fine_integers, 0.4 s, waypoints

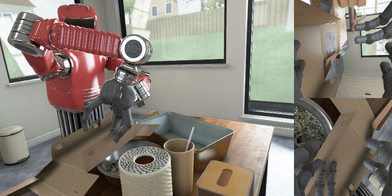R 512 -496 149, -45 -18 -88, -79 -39 48, 70, tips 18 -43 147, 18 43 147, -18 43 147, -18 -43 147. L 468 -440 143, -12 -97 -20, -19 -17 97, 126, tips 18 74 147, 18 -75 146, -18 -73 147, -18 74 147. Camera 842 -935 360, -38 89 -24, 92 38 -8
51217,-49582,14907,22888,-14400,-4080,7007,1842,-4304,14696,1842,4304,14694,-1842,4303,14694,-1842,-4313,14686,46762,-43964,14258,17505,-2572,392,12610,1842,7390,14665,1842,-7466,14632,-1842,-7336,14685,-1842,7407,14654

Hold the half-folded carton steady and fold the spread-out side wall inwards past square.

50623,-49476,14783,23178,-13976,-4616,7792,1842,-4804,14696,1842,4804,14694,-1842,4803,14694,-1842,-4657,14688,46771,-43962,14247,17498,-2575,391,12610,1842,7401,14657,1842,-7398,14623,-1842,-7404,14656,-1842,7408,14653
